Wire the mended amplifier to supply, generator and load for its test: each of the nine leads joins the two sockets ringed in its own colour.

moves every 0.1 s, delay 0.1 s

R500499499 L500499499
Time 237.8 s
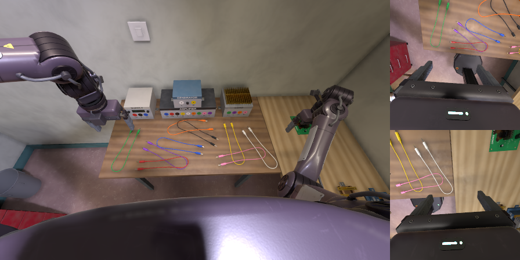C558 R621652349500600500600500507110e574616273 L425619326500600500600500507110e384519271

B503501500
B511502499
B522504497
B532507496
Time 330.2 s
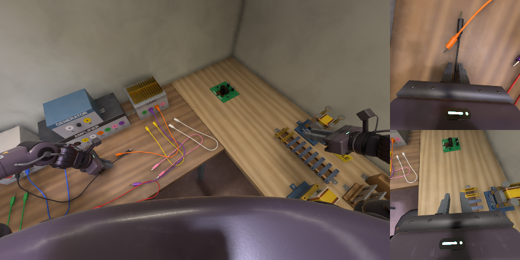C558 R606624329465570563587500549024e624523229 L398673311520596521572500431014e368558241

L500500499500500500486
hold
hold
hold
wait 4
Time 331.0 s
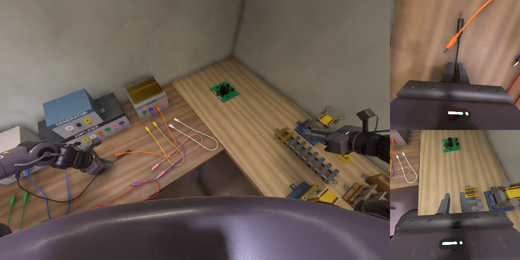C558 R606624329465570563587500549024e624523229 L398673311520596521572500431008e368558241

hold
hold
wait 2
L497497494
L494494488
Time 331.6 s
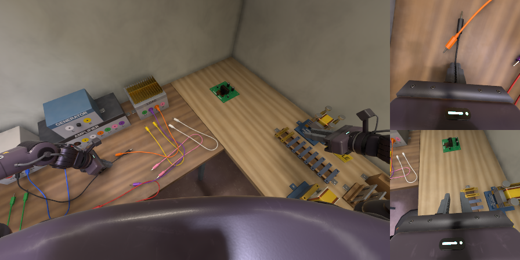C558 R606624329465570563587500549024e624523229 L398673310520596521572500431003e368558241

L490494481
L488496476
L487498475
L487499476
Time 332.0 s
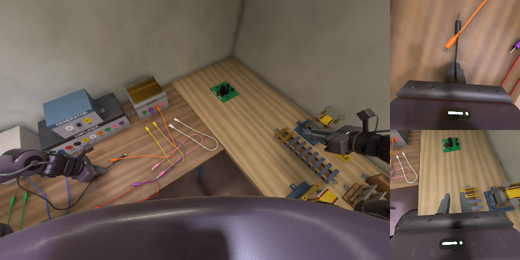C558 R606624329465570563587500549024e624523229 L394671302520596521572500431003e368553235

L487500476
L488501477
L490503482
L493505487500500500521
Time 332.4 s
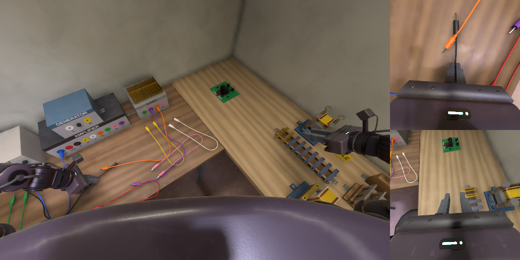C558 R606624329465570563587500549024e624523229 L388671292520596521572500431003e368548229

L496504493
L499501497
hold
hold
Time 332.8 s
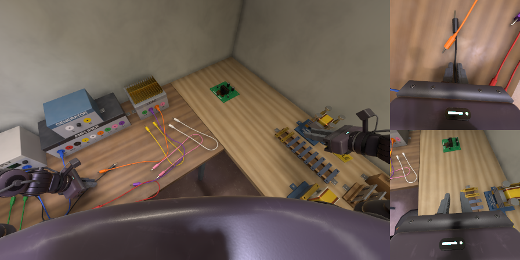C558 R606624329465570563587500549024e624523229 L387673289520596521572500431017e368547228

hold
L500498500
L502494503
L503488506e500499495
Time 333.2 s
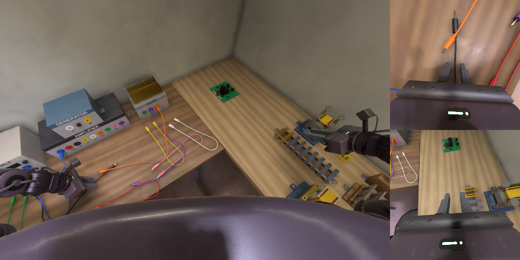C558 R606624329465570563587500549024e624523229 L387672290520596521572500431024e368547228

L501480504e501495490
L499476500e502491486
L498478497
L499483497
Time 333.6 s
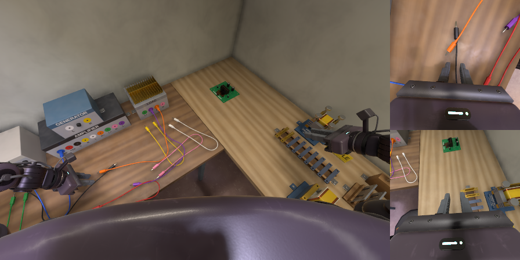C558 R606624329465570563587500549024e624523229 L387664291520596521572500431024e369544224

L499490499
hold
hold
hold
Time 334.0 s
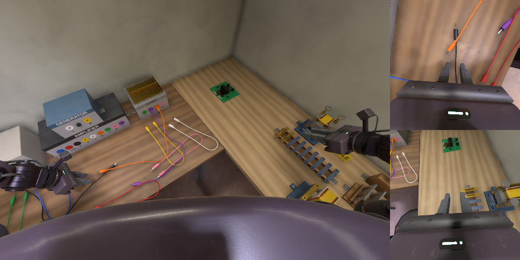C558 R606624329465570563587500549024e624523229 L387660291520596521572500431024e370542222

R490502499500498500500 L501490500503498497503
R478505500499496499500 L500479502505495495500
R467508501498493499500 L498472507507492494500
R460511502497491498500 L497469514509491492500
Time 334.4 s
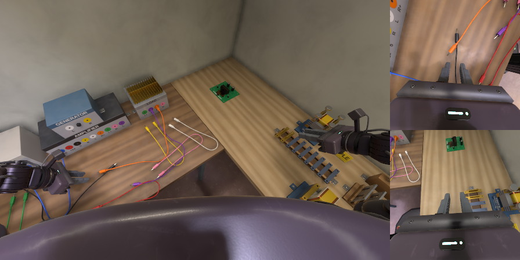C558 R599625329463571561585499552024e625524230 L387654292523593527576500435024e371539218

R454512503497489498500 L495467519510490492500
R450513503497488498500 L494467522511490492500
R450513502497488497500 L493468523511490492500
R450513502497488497500 L492469523511489493500
